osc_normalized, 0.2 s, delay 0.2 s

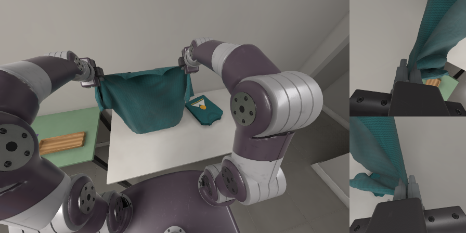R 544 -192 1535, 75 0 -66, 66 0 75, 6. L 544 194 1535, 75 1 -66, -66 0 -75, 7. Base. Camera 10 -17 1860, 60 -14 -79, -23 -97 0

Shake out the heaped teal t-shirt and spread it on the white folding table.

[0.198, -0.001, 0.229, 0.000, 0.008, 0.000, 0.90, 0.193, 0.000, 0.231, 0.000, 0.008, 0.000, 0.90, 0.000, 0.000, 0.000]
